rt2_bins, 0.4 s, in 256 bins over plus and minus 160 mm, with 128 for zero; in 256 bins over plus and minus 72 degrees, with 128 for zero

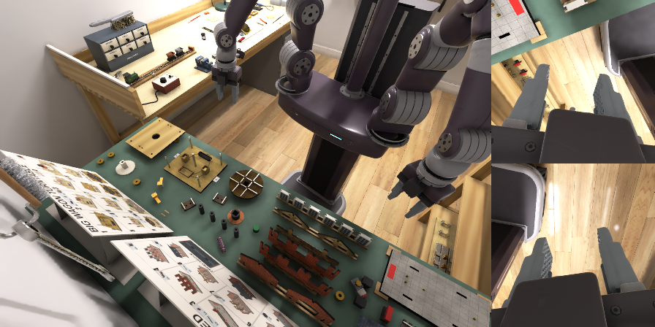R 273 -328 959, 1 0 -100, 38 -92 1, 50. L 268 332 956, 0 -1 -100, -38 -92 1, 49. Base. Camera 788 258 1508, -46 -44 -77, -70 72 1

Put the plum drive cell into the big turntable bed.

0 128 128 120 128 128 128 119 128 128 120 128 128 128 122 128 128 128
